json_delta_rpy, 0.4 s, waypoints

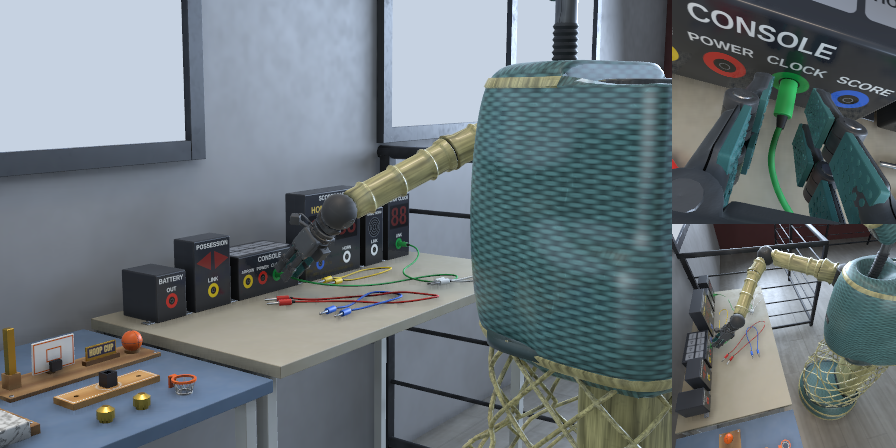R 868 -23 64, 70 12 -70, 17 -98 0, 28. Base. Camera -850 1317 515, 74 -65 -15, -66 -75 0

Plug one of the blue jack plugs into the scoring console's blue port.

{"arm": {"position": {"x": -25.6, "y": -2.9, "z": 31.5}, "rotation": {"roll": 0.4, "pitch": -0.3, "yaw": 4.3}, "grip": 0.61}}
